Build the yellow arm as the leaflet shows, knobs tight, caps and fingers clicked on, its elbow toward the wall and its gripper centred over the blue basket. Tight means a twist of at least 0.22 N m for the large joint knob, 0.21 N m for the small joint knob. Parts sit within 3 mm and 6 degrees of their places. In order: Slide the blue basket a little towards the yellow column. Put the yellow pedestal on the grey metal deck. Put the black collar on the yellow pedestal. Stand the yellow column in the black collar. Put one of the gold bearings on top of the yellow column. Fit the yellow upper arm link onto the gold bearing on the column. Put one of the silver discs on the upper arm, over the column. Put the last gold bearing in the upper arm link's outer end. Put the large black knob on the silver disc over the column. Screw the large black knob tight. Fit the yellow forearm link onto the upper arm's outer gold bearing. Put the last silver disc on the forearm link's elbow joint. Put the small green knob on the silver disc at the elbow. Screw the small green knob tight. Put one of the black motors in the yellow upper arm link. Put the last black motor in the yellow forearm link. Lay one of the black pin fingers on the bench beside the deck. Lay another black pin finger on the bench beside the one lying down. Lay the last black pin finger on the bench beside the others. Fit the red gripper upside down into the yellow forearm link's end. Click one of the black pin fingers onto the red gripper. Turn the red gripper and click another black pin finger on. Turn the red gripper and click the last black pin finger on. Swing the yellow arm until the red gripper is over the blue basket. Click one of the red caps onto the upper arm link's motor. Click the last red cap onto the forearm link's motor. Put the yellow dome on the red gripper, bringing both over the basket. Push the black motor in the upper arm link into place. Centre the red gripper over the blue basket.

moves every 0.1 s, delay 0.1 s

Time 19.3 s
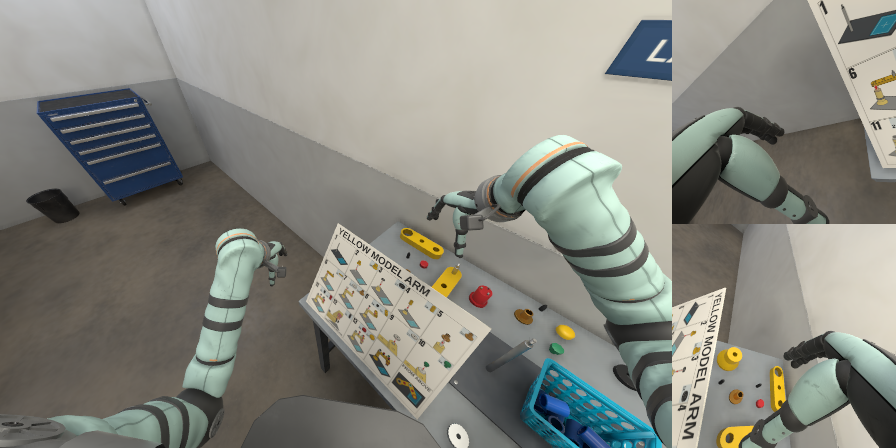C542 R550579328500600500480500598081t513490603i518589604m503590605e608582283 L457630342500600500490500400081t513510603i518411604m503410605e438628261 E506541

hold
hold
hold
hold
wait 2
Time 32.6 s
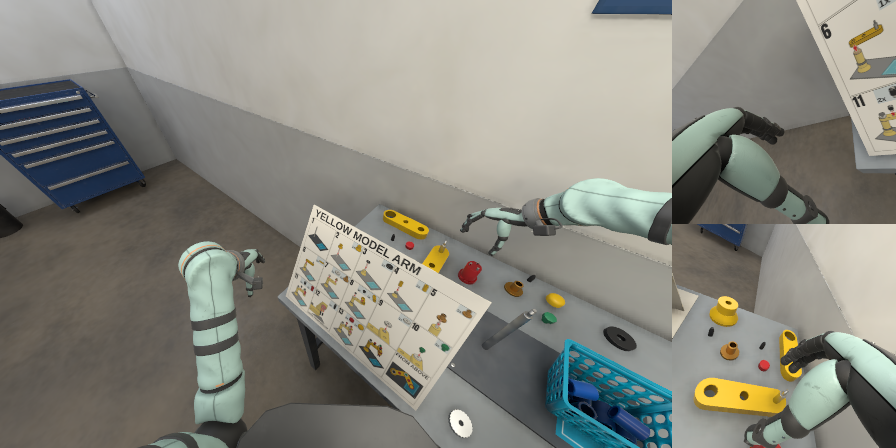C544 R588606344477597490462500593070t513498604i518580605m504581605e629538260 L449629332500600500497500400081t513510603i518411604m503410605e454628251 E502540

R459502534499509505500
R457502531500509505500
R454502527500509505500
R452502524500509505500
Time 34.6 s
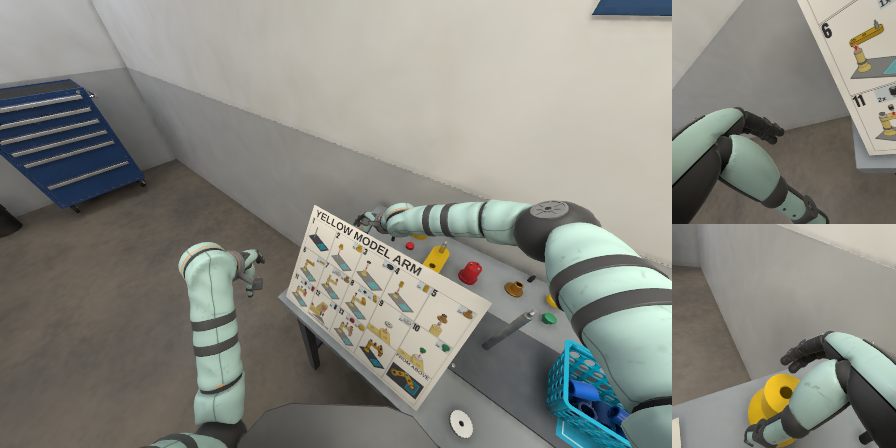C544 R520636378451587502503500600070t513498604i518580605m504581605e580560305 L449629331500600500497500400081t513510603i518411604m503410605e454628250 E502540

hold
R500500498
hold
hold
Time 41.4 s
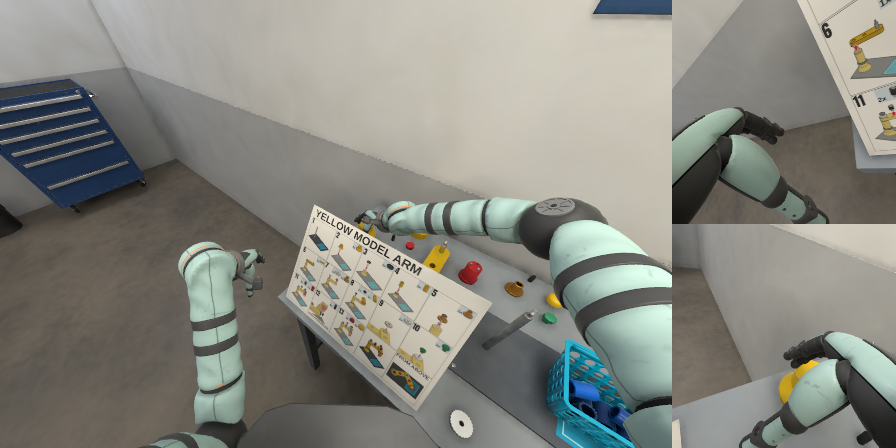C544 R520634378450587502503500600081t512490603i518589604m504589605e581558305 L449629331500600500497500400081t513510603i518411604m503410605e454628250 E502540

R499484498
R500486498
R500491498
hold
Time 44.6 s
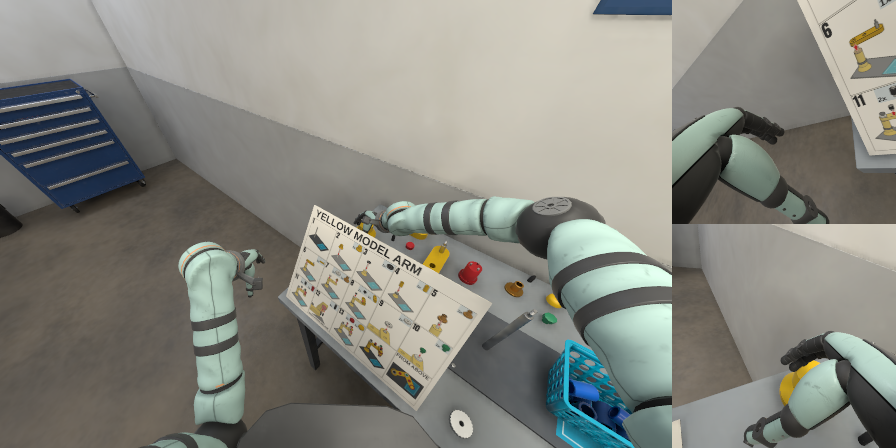C544 R520636378450587501503500600071t513498604i518581605m504583605e580560305 L449629331500600500497500400081t513510603i518411604m503410605e454628250 E502540

Rt500497500i500501500
hold
Rt500495499i500505500m500503500
Rt500491498i500509498m500509500
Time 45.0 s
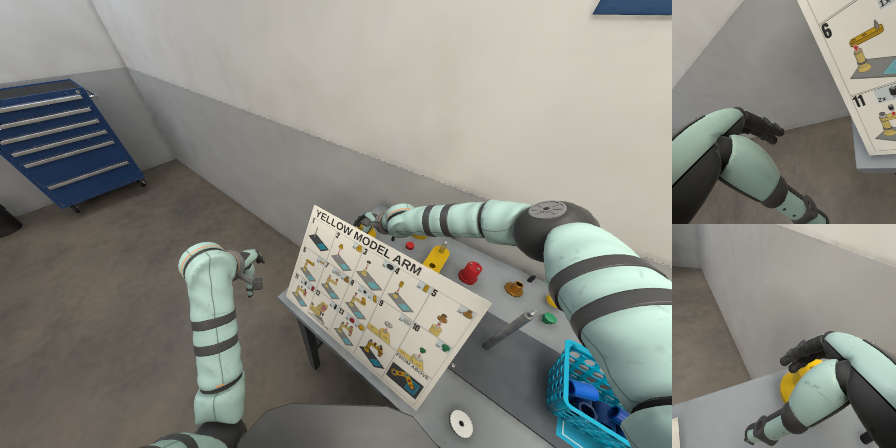C544 R520637379450587502503500600069t512498605i518580606m504581605e580561305 L449629331500600500497500400081t513510603i518411604m503410605e454628250 E502540

hold
Ri500505499
hold
hold
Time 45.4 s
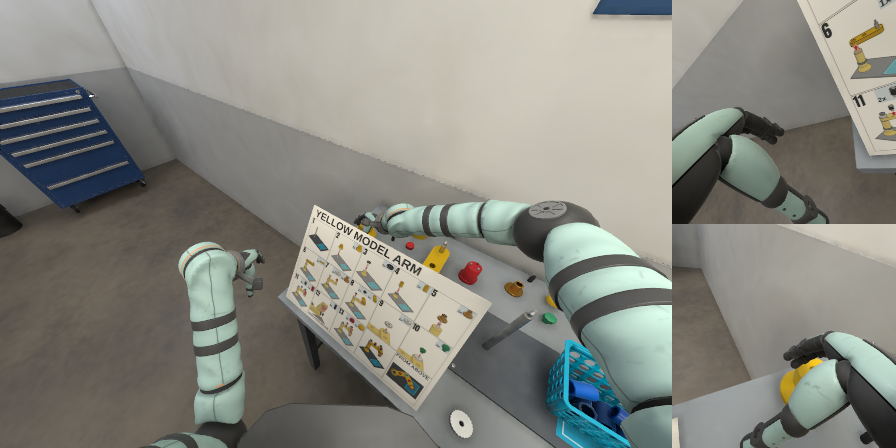C544 R520637379450587502503500600081t512491603i518588604m504589605e580561305 L449629331500600500497500400081t513510603i518411604m503410605e454628250 E502540

hold
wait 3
R500497498
R500492498
R500486498
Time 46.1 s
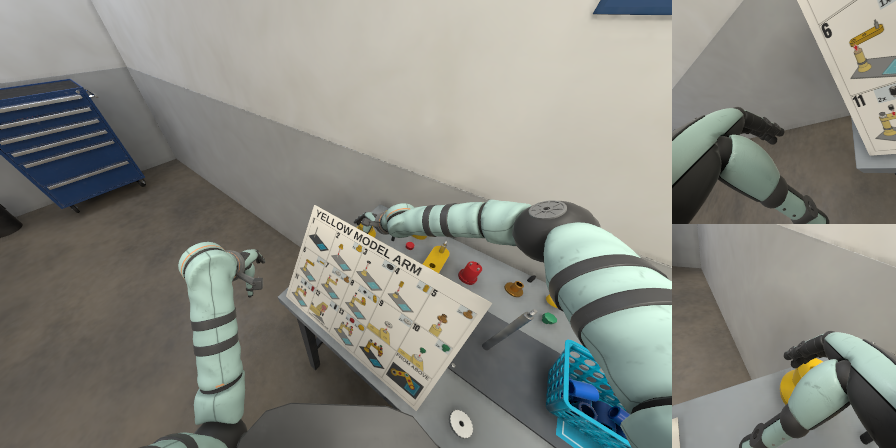C544 R520637379450587502503500600081t512490603i518590604m504590605e580560305 L449629331500600500497500400081t513510603i518411604m503410605e454628250 E502540

R500483498
R500482498
R499483497
R499486498
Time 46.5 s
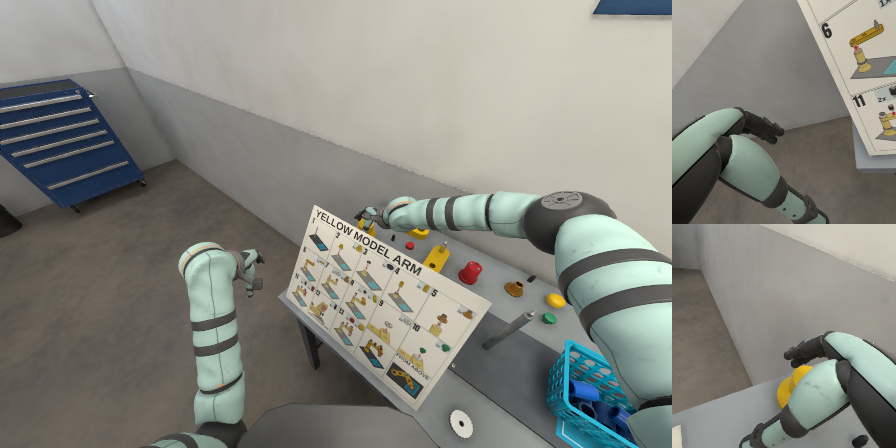C544 R520632378450587502503500600081t512490603i518590604m504590605e581556305 L449629331500600500497500400081t513510603i518411604m503410605e454628250 E502540

R500492498
R500496498
hold
hold
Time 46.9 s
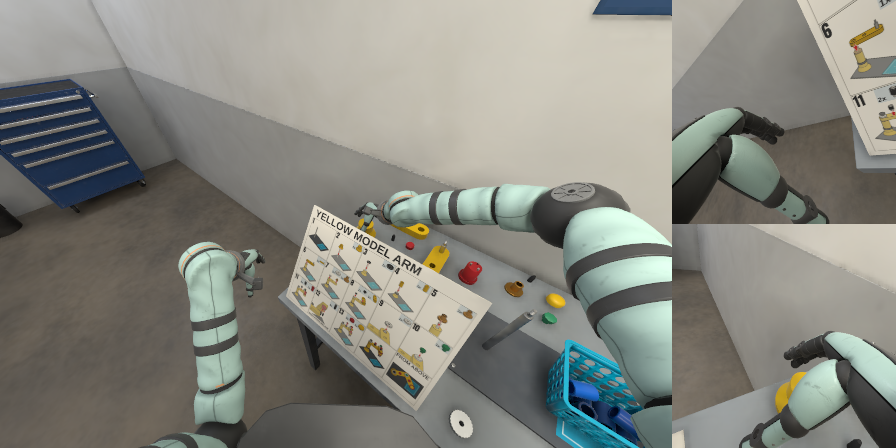C544 R520627378450587502503500600081t512490603i518590604m504590605e582553305 L449629331500600500497500400081t513510603i518411604m503410605e454628250 E502540

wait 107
Le489502501
hold
hold
hold
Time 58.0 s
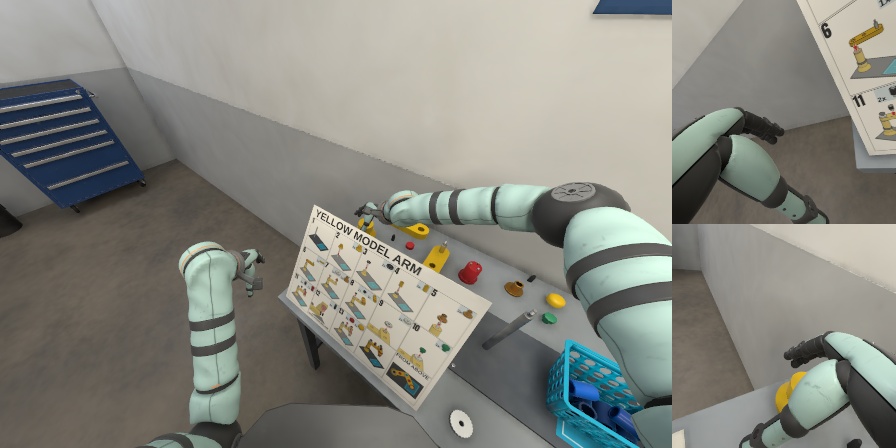C544 R520627378450587502503500600081t512490603i518590604m504590605e582553305 L449629331500600500497500400081t513510603i518411604m503410605e451628250 E502540

hold
B503503501
B512511504
B522520507
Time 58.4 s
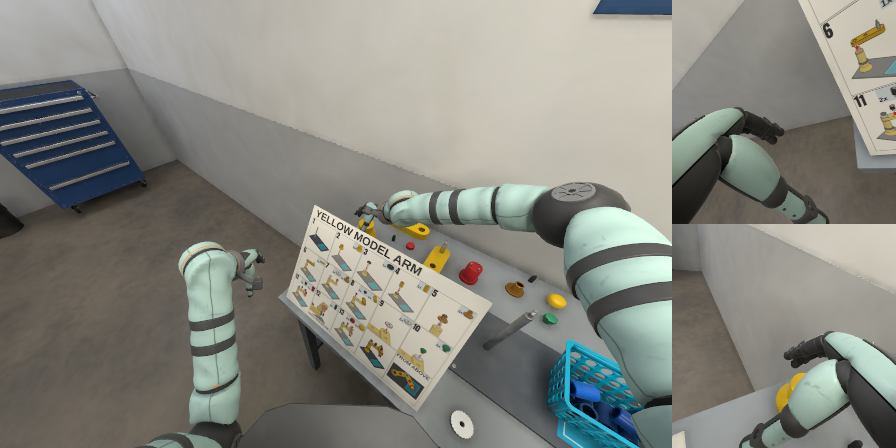C544 R519627379450586502503499600081t512490603i518590604m504590605e582553305 L448628332500600500497500400081t513510603i518411604m503410605e451628251 E502540

B527525508
B525523508
B516515505
hold
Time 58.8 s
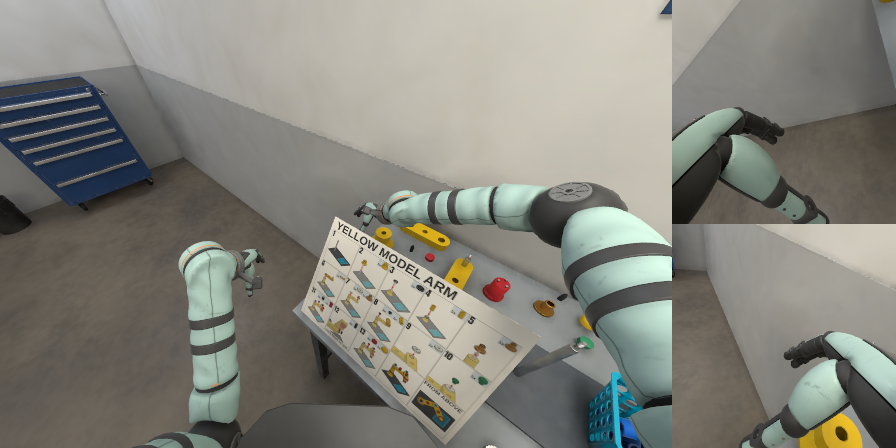C544 R520628377451587501503501600081t512490603i518590604m504590605e585552301 L450630331501600499497499400081t513510603i518411604m503410605e454628247 E502540

hold
hold
hold
R495502503499500500500
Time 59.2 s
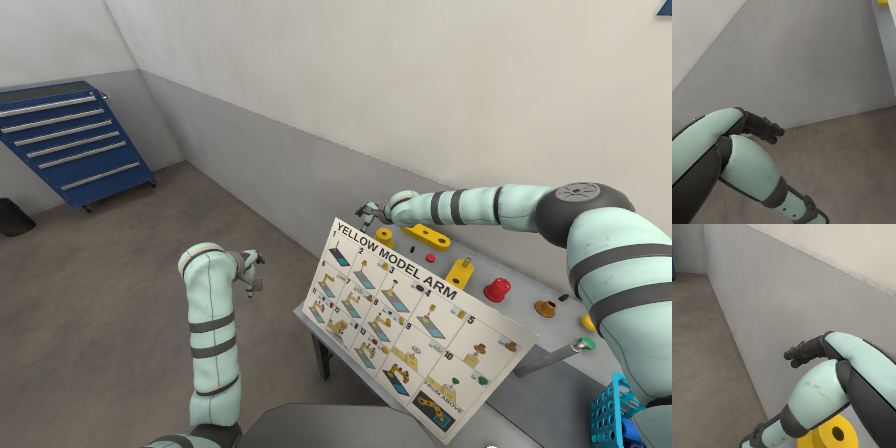C544 R519626379450586502503499600081t512490603i518590604m504590605e581553306 L448628332500600501497501400081t513510603i518411604m503410605e450629252 E502540

hold
hold
R501497497
hold
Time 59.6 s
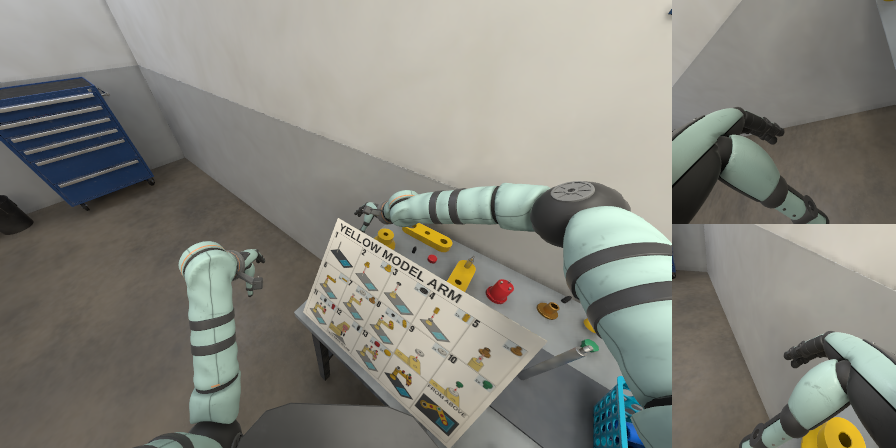C544 R520627378450587501503500600081t512490603i518590604m504590605e583552304 L449629331500600500497500400081t513510603i518411604m503410605e452628250 E502540

hold
R510502501500502500500t500508501i500495501m500494500
R520505504500504500500
R529508505500508500500i500494501m500494500
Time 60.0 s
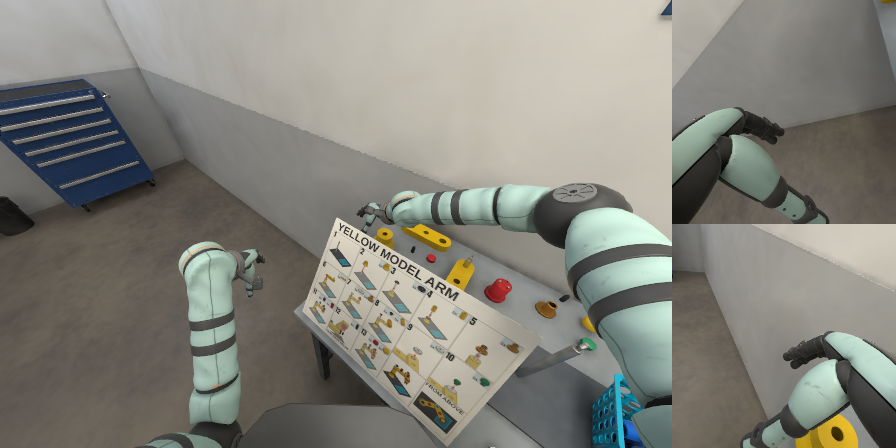C544 R523628379450586502505500600080t513494604i518586605m504586605e583553305 L449629331500600500497500400081t513510603i518411604m503410605e452628251 E502540

R537511505500512500500t500504501i500498500m500499500
R539512506501514500500t500507501i500495501m500498500
R536512506501513500500t500500501i500498500m500497500
R528510505500509500500t500498500
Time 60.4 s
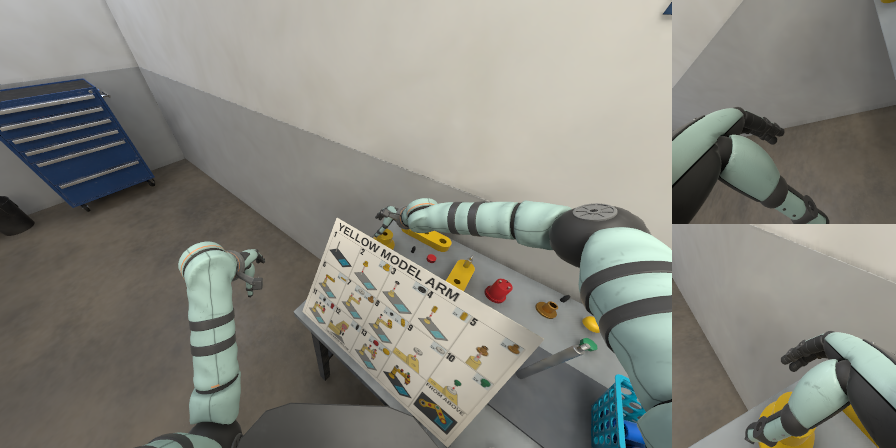C544 R539633382451586511523500597068t513501605i518581606m504583605e591559301 L449629331500600500497500400081t513510603i518411604m503410605e451628250 E502540

R518507503500504500500
R509503501
R502500499501501499500
hold
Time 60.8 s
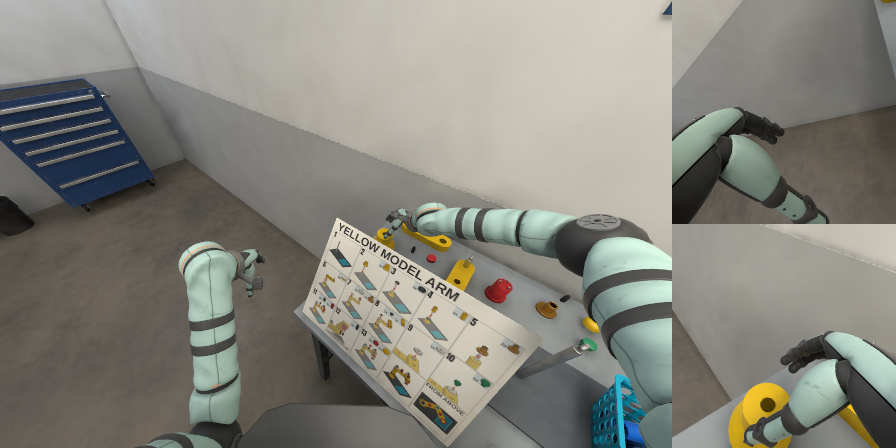C544 R546636384451586514528500596070t513498605i518581605m504581605e593563299 L449629331500600500497500400081t513510603i518411604m503410605e451628250 E502540

R499498499500500500500
R499498499
hold
hold
hold
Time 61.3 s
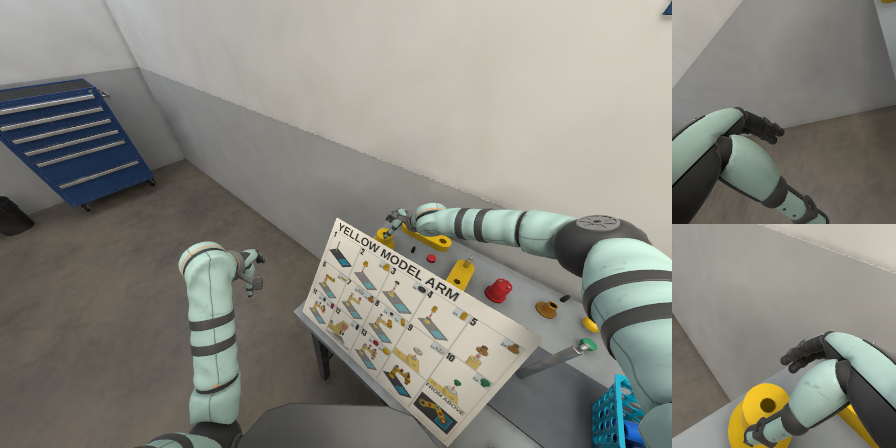C544 R546636384452586515529500596070t513498605i518581605m504580605e593563299 L449629331500600500497500400081t513510603i518411604m503410605e451628250 E502540

hold
R499498499
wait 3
R499506499
R498515499t500502500i500498500m500498500e491510502
R498518499t500503500
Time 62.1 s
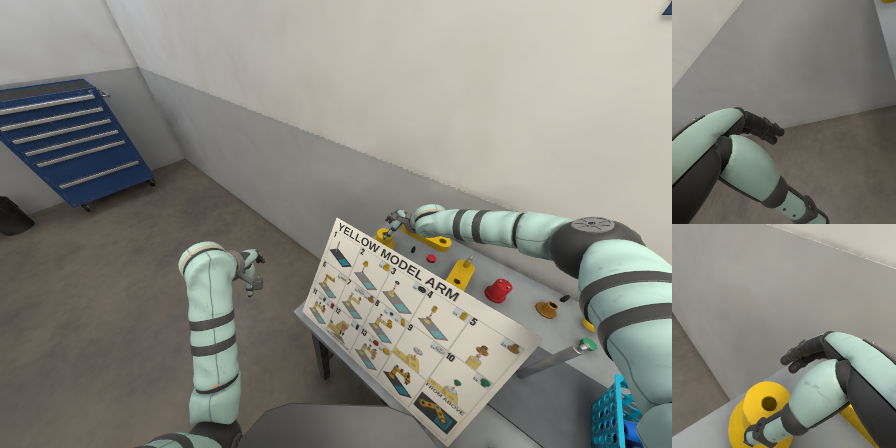C544 R546638384452586515529500596070t513498605i518581605m504580605e593564300 L449629331500600500497500400081t513510603i518411604m503410605e451628250 E502540

R499517499t500513501i500492501m500495500
R499515499t500502500i500498500m500499500
R500512498t500498499i500501499
R499506498t500495499i500503499
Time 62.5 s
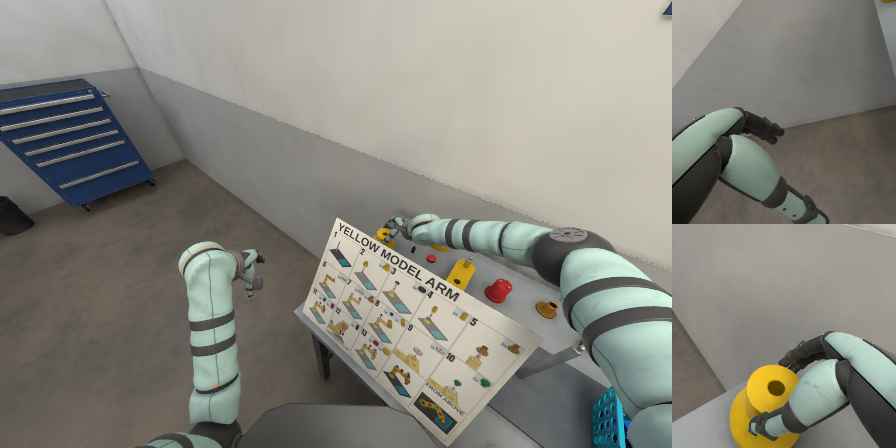C544 R545646384452586514529500596058t513505605i518575606m504577605e589570300 L449629331500600500497500400081t513510603i518411604m503410605e452628250 E502540

hold
hold
Rt500504500i500496500m500497500
Rt500506500i500494500m500495500
Rt500506500i500494500m500495500
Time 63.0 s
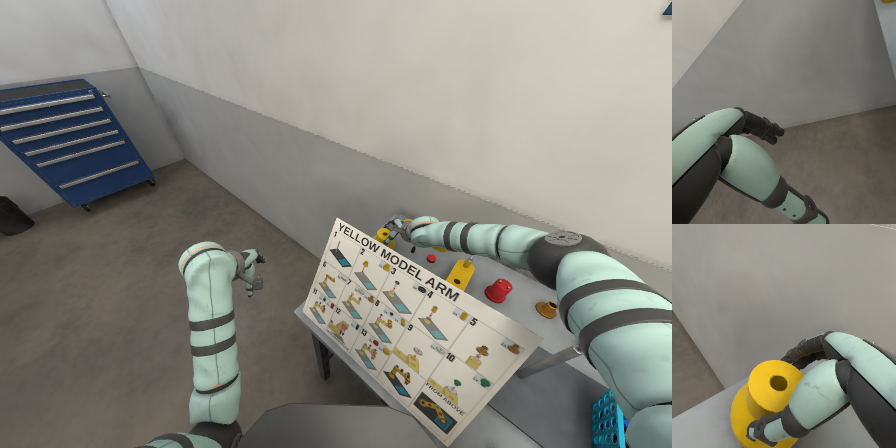C544 R545648384452586515529500596063t513501604i518577605m504577605e589571300 L449629331500600500497500400081t513510603i518411604m503410605e452628250 E502540

Rt500505500i500494500m500495500
Rt500505500i500495500m500495500
Rt500501500i500499500m500498500
Rt501514499i500492500m500497500
Rt502527496i499483498m500493499
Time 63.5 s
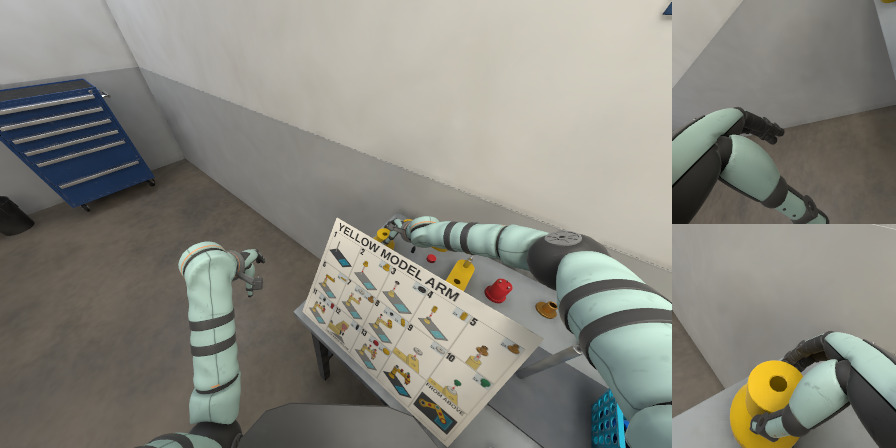C544 R545648384452586515529500596052t513506604i518571605m504571605e589571300 L449629331500600500497500400081t513510603i518411604m503410605e451628250 E502540

R500497498t503537491i499477496m500489498
R500491498t503533492i499478496
R500485499t502531493m500488498
R499484499t502527494i499480497m500490498
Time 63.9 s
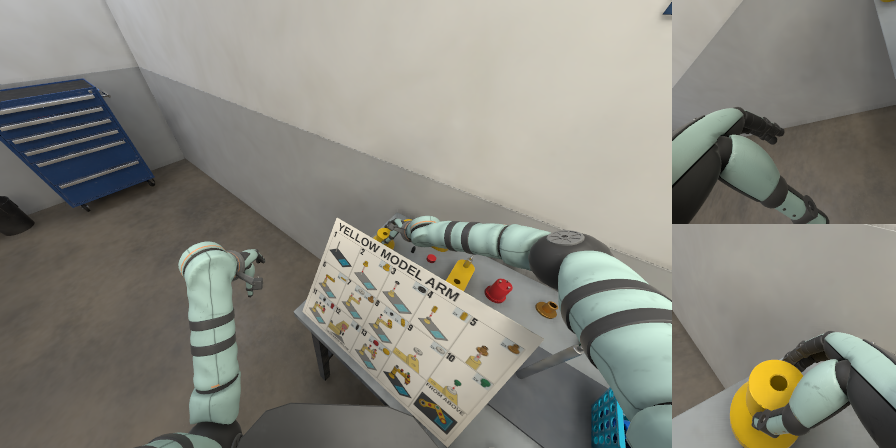C544 R545647384452586515529500596048t513510605i518570605m503571605e589571299 L449629331500600500497500400081t513510603i518411604m503410605e451628250 E502540

R499486498t502522496i500484498m500492499
R500491498t501518497i500487499m501494499
Rt501514498i500489499m501495499
Rt501512499i499491500m500496500
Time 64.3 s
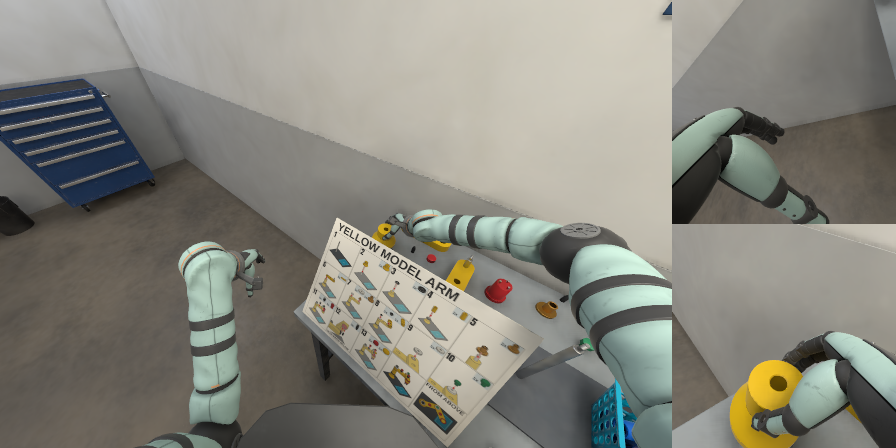C544 R545642384452586515529500596049t513509605i518570605m503571605e591567300 L449629331500600500497500400081t513510603i518411604m503410605e451628250 E502540

Rt501512499
Rt501514498i499490499m500495499
Rt501520498i500487499m500494499 Le479502501
Rt502523497i500485498m501493499 Le458502502
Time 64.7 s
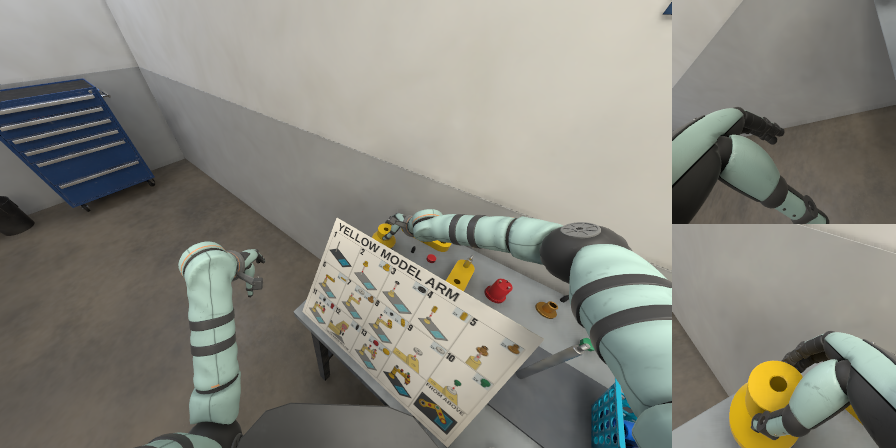C544 R545642384452586515529500596050t512508604i518570606m503571605e591567300 L449629331500600500497500400081t513510603i518411604m503410605e451628250 E502540

Le451499504
Ri499485498 Le449495505
Le448491507
Le448486509
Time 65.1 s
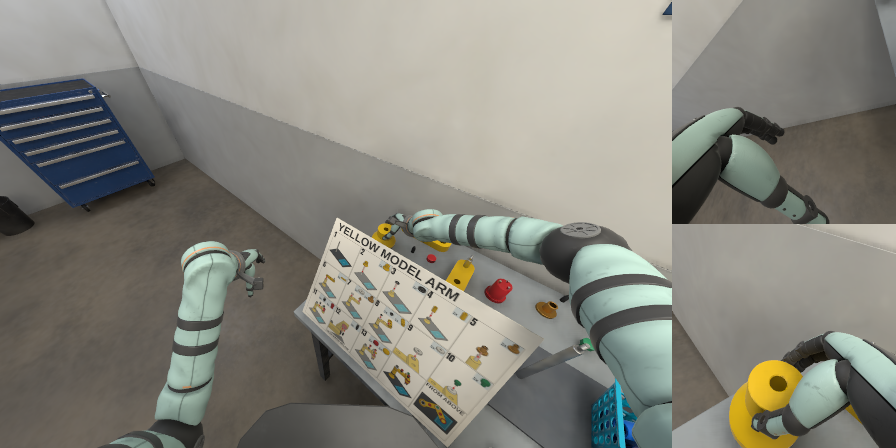C544 R545642384452586515529500596049t512509605i518570606m504570605e591567300 L449629331499600500497500400081t513510603i518411604m503410605e432628251 E502540

L500498499e448480511
Rt502521497i499486498 Le459480510
hold
hold
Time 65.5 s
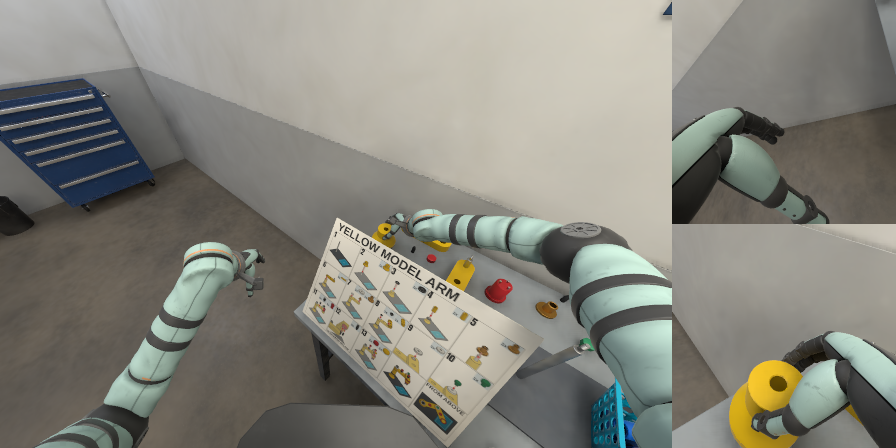C544 R545642384452586515529500596049t512509605i518570606m504570605e591567300 L449629331499600500497500400081t513510603i518411604m503410605e411621255 E502540

hold
R500486497500499500500 L494484498500501498500
R500473495500497500500 L486469497500501495500
R499464490500493499500e510465499 L480459495500502490500
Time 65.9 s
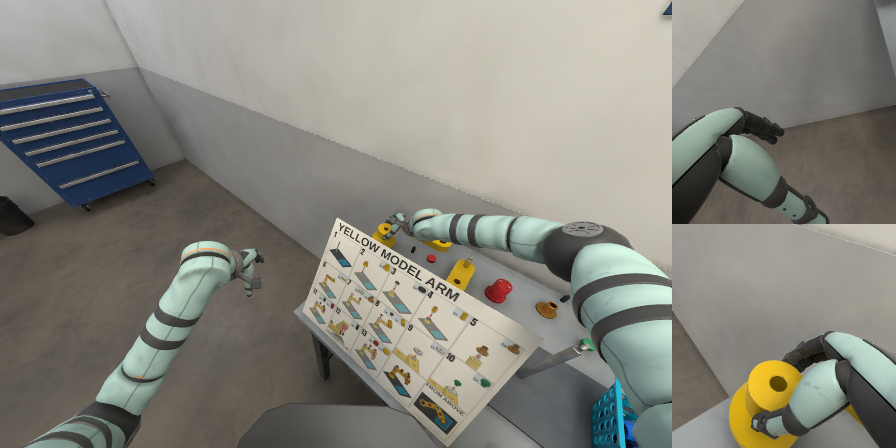C544 R545640384452586514528500596049t513508605i518570605m504570605e592565299 L448626331501600500497500400081t513510603i518411604m503410605e410620256 E502540

R499458485500489500500e510456498 L476453494499503486500
R499457479500487500500e509452496 L474450495499503484500
R498458475500485500500e503447495 L474449496499503483500
R499460474499485500500e503451491 L475450496498503483500e483485506
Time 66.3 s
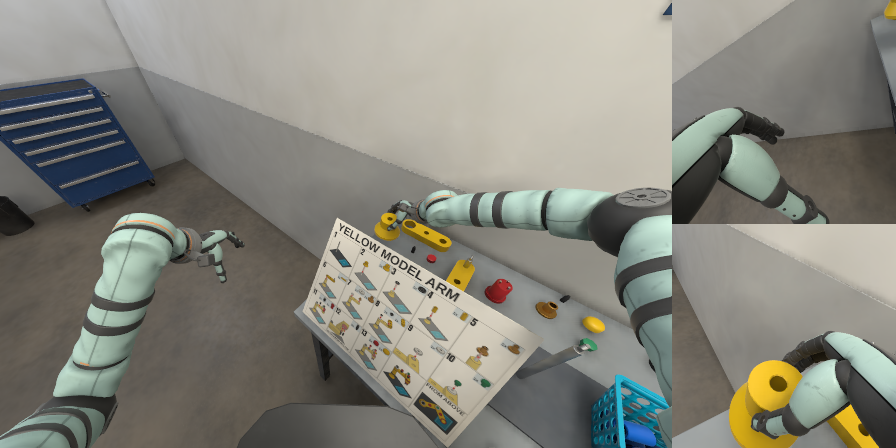C544 R545623379451587508514499599049t513508605i518570605m504570605e598548298 L439607329520598499493500400081t513510603i518411604m503410605e400613259 E502540

R499460473499486500500e517472484 L476451497498503485500e475472507
R498460471500487500500t501520497i500487498m500494499 L480460498499502490500e471470503
R498462472500488500500 L486471497500501495500e482479503
R499469478500492501500 L493483498
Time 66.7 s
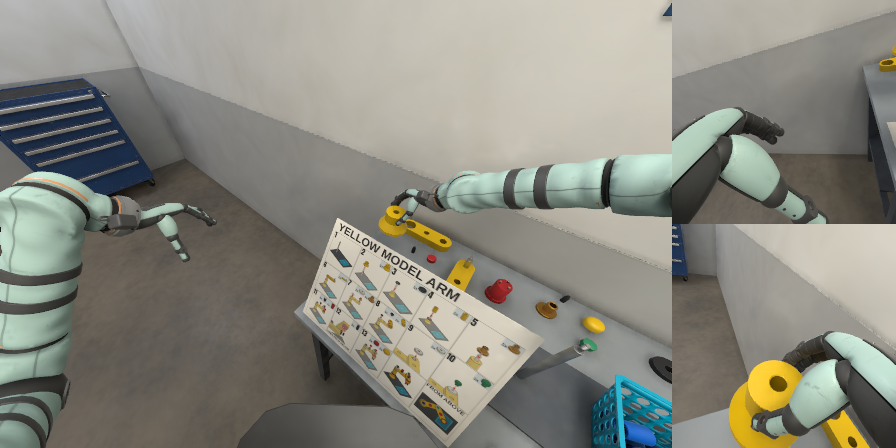C544 R545606367451587498494499600049t513508605i518570605m504570605e605534291 L429587328540591496489500401081t513510603i518411604m503410605e389601261 E502540

R499479484499496501500
R499488491499498500500
hold
Rt501519498i499487499 L500499499
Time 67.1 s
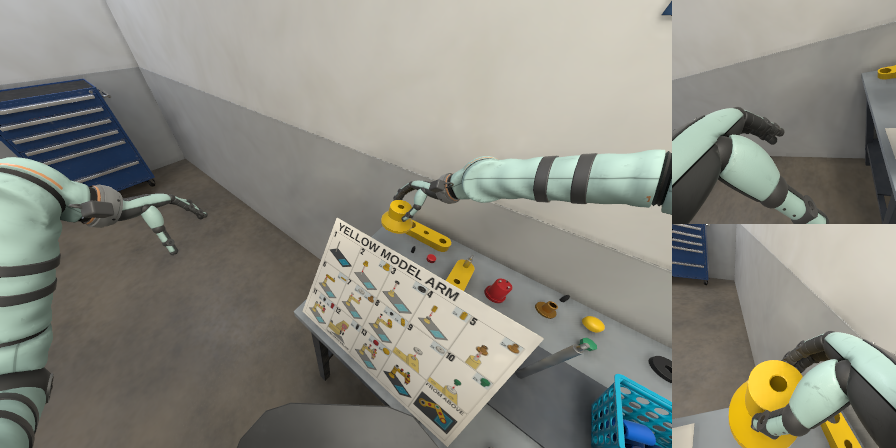C544 R544597361451587494486499599049t513508604i518570605m504570605e610531286 L427583328542591496488500401081t513510603i518411604m503410605e386598262 E502540

hold
R500498498
hold
Rt501521497 L501498498
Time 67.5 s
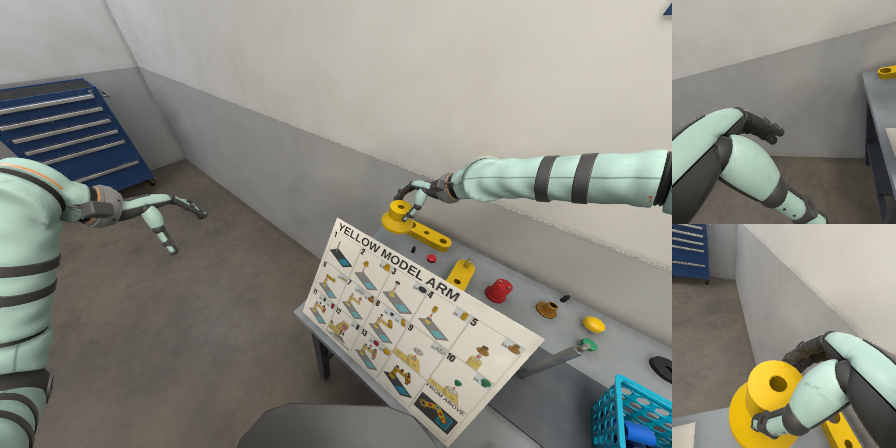C544 R544597361451587493486500599049t512508605i518570605m503570605e610531286 L427583328542591496488500401081t513510603i518411604m503410605e386598262 E502540

Rt501522497i499486498m500493499 L501497497
hold
hold
Rt502521497
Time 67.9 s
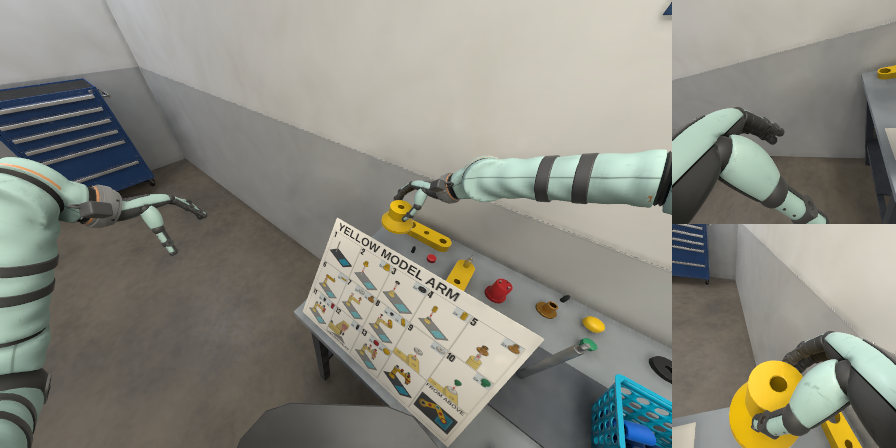C544 R544597361451587493486500599049t512508605i517570605m503570605e610531286 L427583328542591496488500401081t513510603i518411604m503410605e386598261 E502540

B498496498
B494488493
L503497498500500500500 B488479487
B483471481
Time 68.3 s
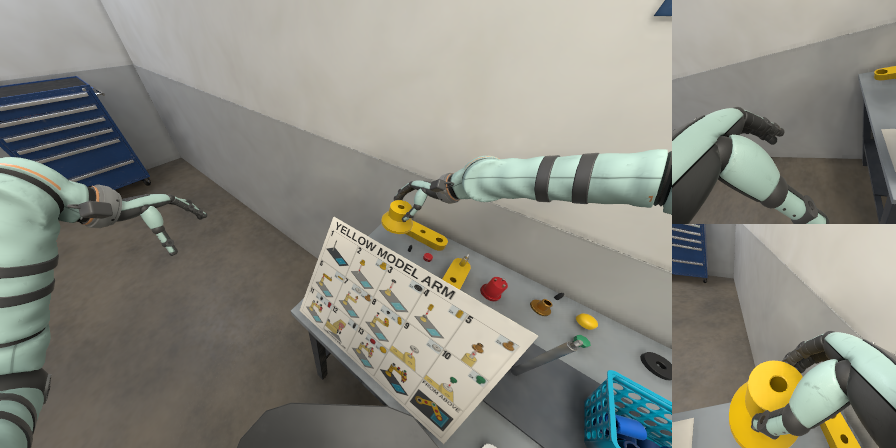C544 R545597360451587493486500599049t512508605i517569605m503570605e612531285 L428583328542591495488500401081t513510603i518411604m503410605e388598260 E502540

B479463476
B475456472
B472451469
B470447467
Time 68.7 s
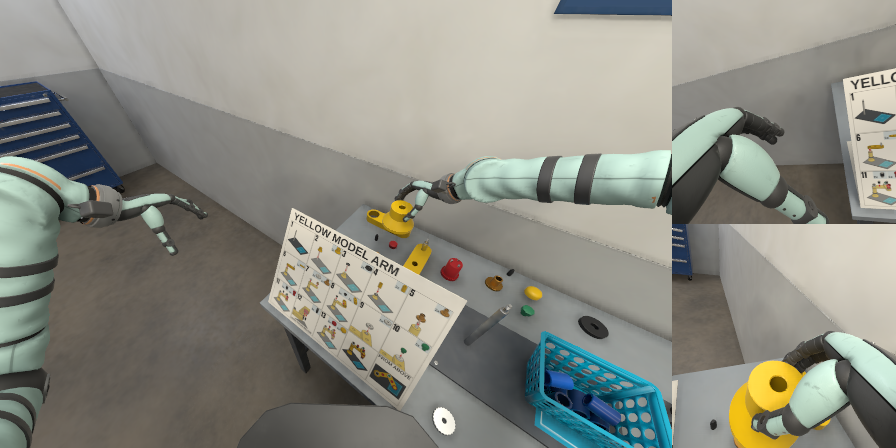C544 R545597360451587493486500599049t512508605i517569605m503570605e607531288 L428583327542591495488500401081t513510603i518411604m503410605e383598261 E502540

B468444465
Rt501520497i500487499m501494499 B467443464
B467443463
B467445464
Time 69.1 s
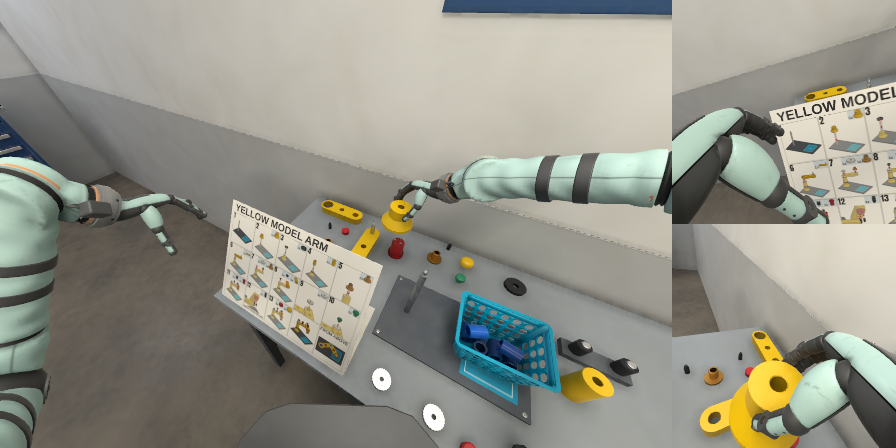C544 R544597360451587493486500599049t512508605i518570605m503570605e606531289 L427583328542591495488500401081t513510603i518411604m503410605e382598261 E502540

B469448467
B473452470
Rt501521497i499486498 B477459474
B480466478
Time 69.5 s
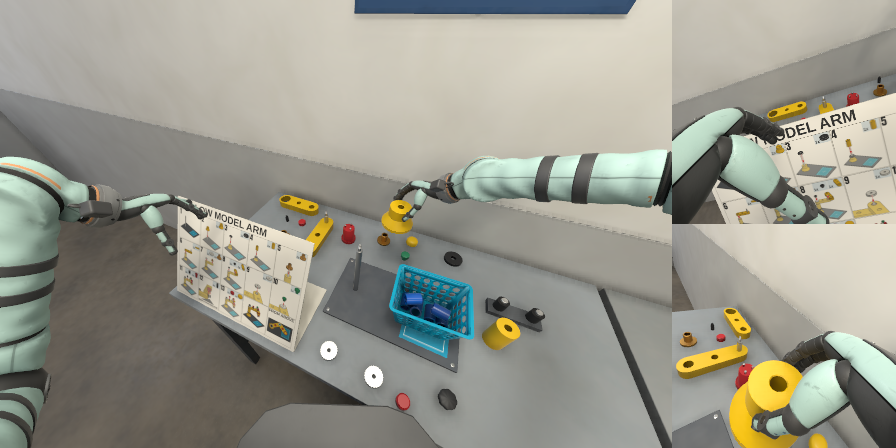C544 R544597361450587493486500599049t512508605i518570606m504570605e609531286 L427582328541591496488500401081t513510603i518411604m503410605e385598262 E502540

B484473483
L496500499 B490482489
B495491494
hold
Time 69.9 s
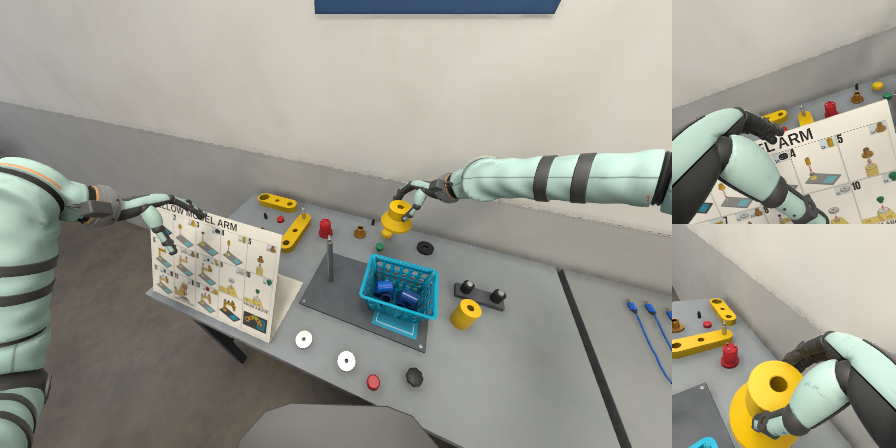C544 R543597361450587493486500599049t512508605i518570605m504570605e607531288 L427582328541591496488500401081t513510603i518411604m503410605e384598263 E502540

hold
hold
hold
hold
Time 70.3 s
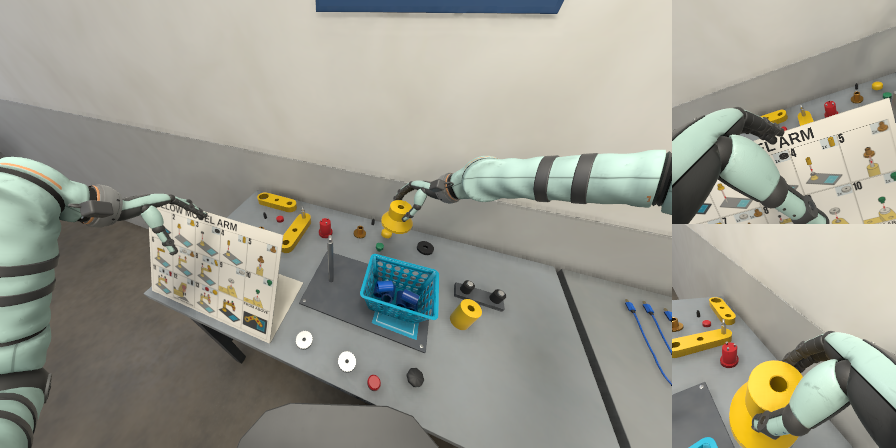C544 R544597361451587493486500599049t512508605i518570605m504570605e611531285 L427583328542591495488500401081t513510603i518411604m503410605e387598261 E502540

hold
hold
hold
R498497499
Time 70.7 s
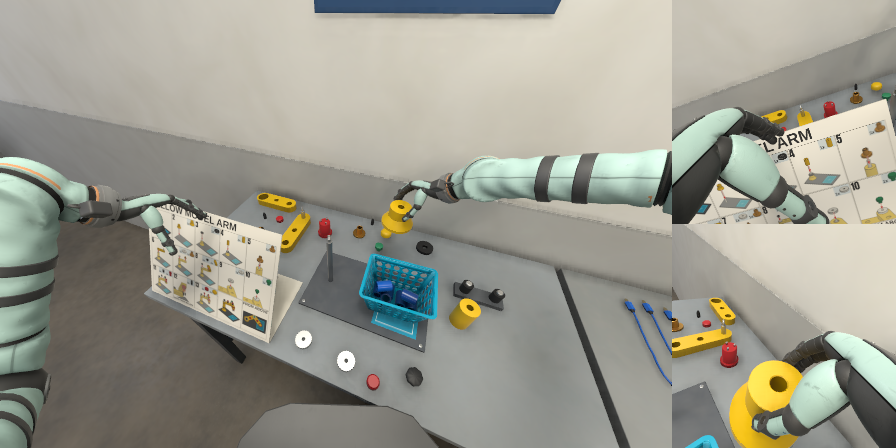C544 R544597361451587493486500599049t512508605i518570605m504570605e610531286 L427583328542591495488500401081t513510603i518411604m503410605e386598262 E502540

R489490497500498500500
R479484495500494500500
R468482493500489500500
R460483492500485500500
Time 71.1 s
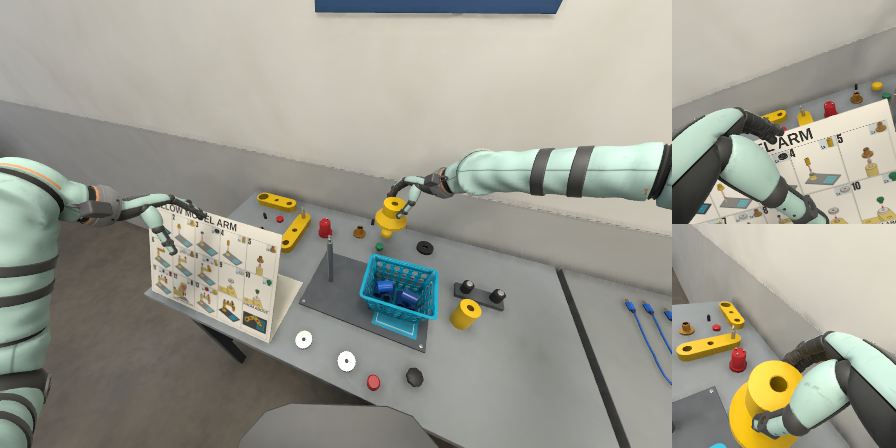C544 R537593360451587490479500598049t512508605i518570605m504570605e608530287 L427583328542591495488500401081t513510603i518411604m503410605e386598262 E502540

R459485492500484500500
R460487492500483501500
R462487489500483501500
R463487486500483501500e480506514
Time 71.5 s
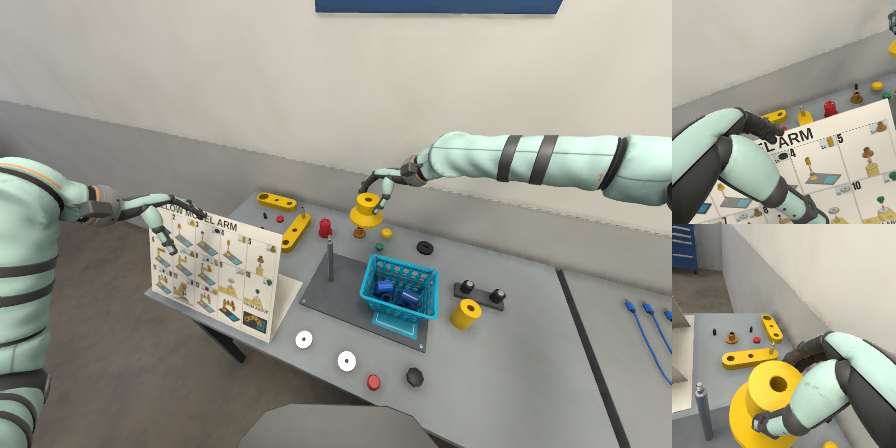C544 R519587356456587478455500590049t512508605i518570605m504570605e602534293 L427583328542591495488500401081t513510603i518411604m503410605e386598261 E502540

R462489483500483500500
R461491481500484500500t503520497
R466501483500488501500
R475512487500493501500
